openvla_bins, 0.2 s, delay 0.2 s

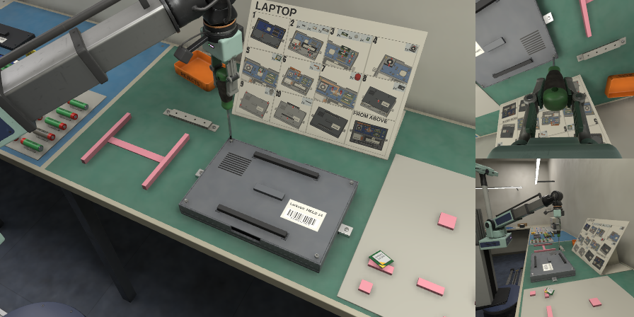R -26 -162 978, 6 67 74, -66 -53 53, 31. Base. Camera 820, -6 -67 -74

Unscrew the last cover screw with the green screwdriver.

128 129 128 133 189 196 58 128 128 128
